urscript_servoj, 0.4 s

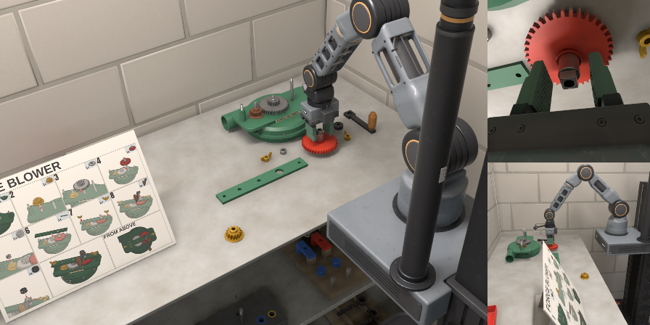R joints 4 39 106 -1 35 1, 507 -34 62, 0 -1 -100, -8 -100 1, 44. Torso joints 583. Base. Camera -552 787 1015, 69 -37 -62, -52 -85 -7
servoj([0.0740, 0.6881, 1.8441, -0.0093, 0.6127, 0.0132])
rq_move(136)
set_torso([0.583])
set_base([0.000, 0.000, 0.0000])

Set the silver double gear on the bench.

servoj([0.0513, 0.6567, 1.7125, -0.0072, 0.7678, -0.0240])
rq_move(103)
set_base([0.000, 0.000, 0.0001])
